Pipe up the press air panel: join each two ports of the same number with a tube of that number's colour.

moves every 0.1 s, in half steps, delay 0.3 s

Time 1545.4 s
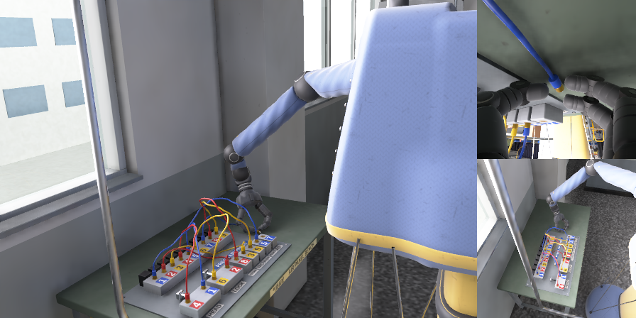C516 R511694649522581446593499536020t500478658i515520658m485521660e571547665

Ri500502504
Rt500504500i500499503m500496500
Rt500505500i500497502m500495500
Rm500495500
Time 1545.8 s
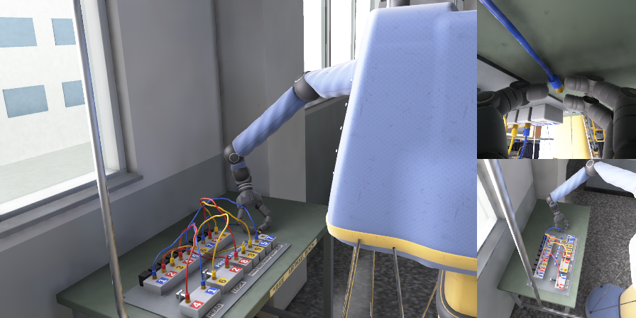C516 R511694650522581446593499536020t500478659i515520658m485521660e571547665

Rt500504500i500497502m500495500
Rt500503500i500497502m500495500
Rt500503500m500495500
Rt500503500i500498502m500495500
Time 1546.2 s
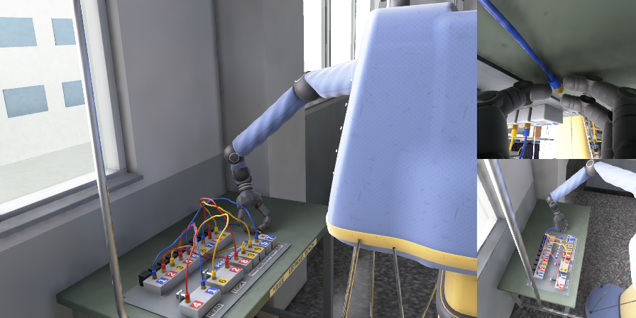C516 R511694650522581446593498536011t500483659i515517658m485515660e571547665

Rt500504500i500498503m500495500
Rt500499500i500502503m500500499
Rt500502497i500499501m500498498
Rt500506495i500496499m500496497
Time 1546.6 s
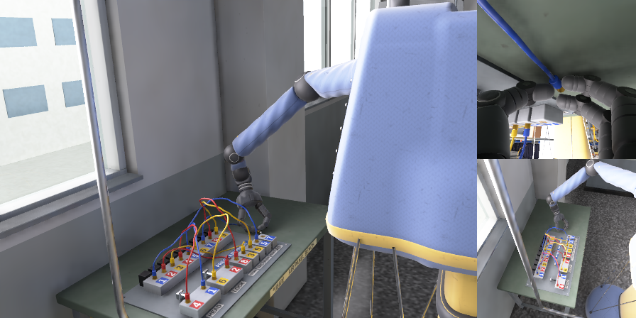C516 R511694650522581446593499536004t500486659i515516658m485509660e571547665

Rt500511494i500492498m500492496
hold
hold
hold
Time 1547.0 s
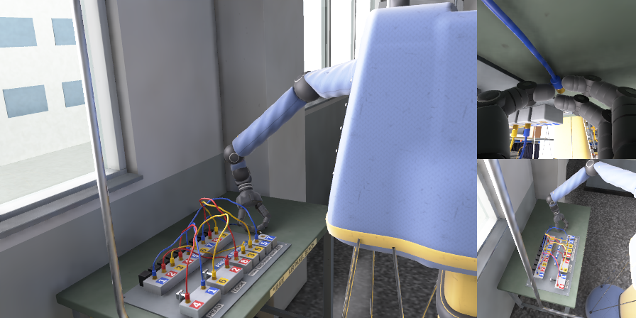C516 R511694650522581446593499536001t500487658i515517657m485505657e571547665

Rm500498500
Ri500490498
hold
R503498497503500497500
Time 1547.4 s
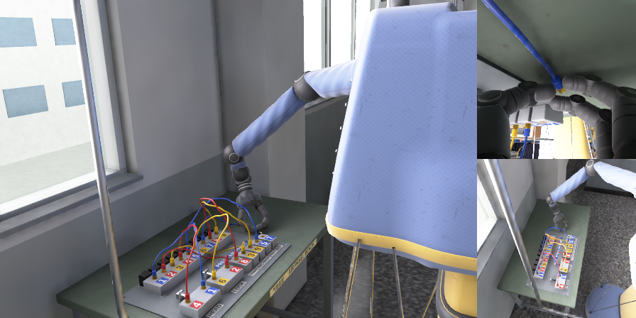C516 R511694650522581446593499536000t500488659i515517658m485502656e571547665

R506494500510500491500
R512496505514500485500t500511493i500489497m500498499
R512496505516500483500
R512498505516500483500t500509494
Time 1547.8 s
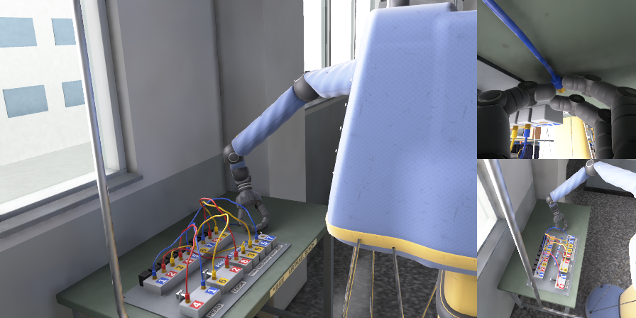C516 R511694650525582449593494536000t500488659i515517659m485501656e570546665

R509498503514500485500t500506497i500490496m500501501
R506498500510500491500t500504498i500491496m500502502
hold
Ri500493496m500501501
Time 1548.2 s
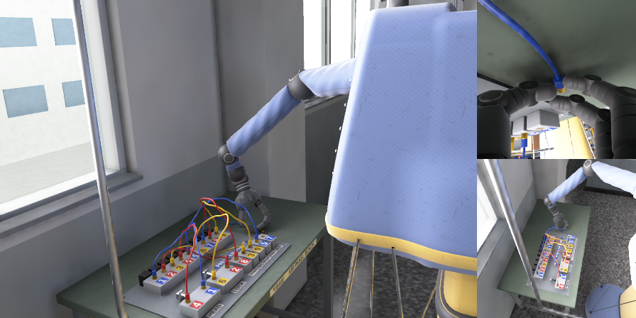C516 R514694652535584458592479534000t500489659i515517661m485502657e564545663

Rt500506496i500492495
R499496498t500507496i500491495m500499500
hold
R501498497t500503498i500495498
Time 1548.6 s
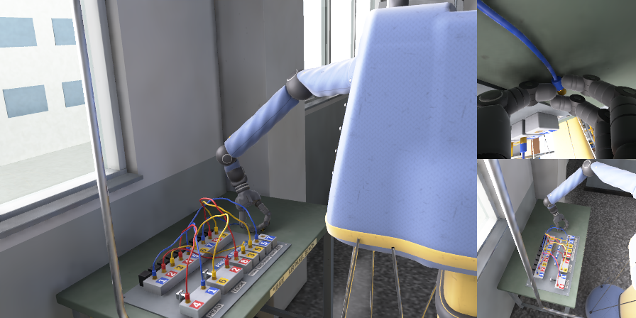C516 R514694652536584460591477534000t500489659i515516660m485502657e563545663

R501500497t500499500i500499500m500501500
R501502497t500498500i500502500m500502500
R501504497t500497500i500503500m500504500
R501504497t500496500i500505500m500505500
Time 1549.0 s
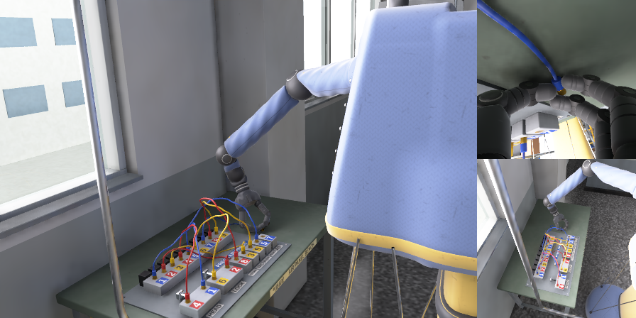C516 R514694653536584460591477534000t500488659i515516660m485502657e563545663

Rt500491500i500509501m500513501
Rt500491500i500511501m500514502
Rt500491500i500511501
Rt500493501i500508501m500506502
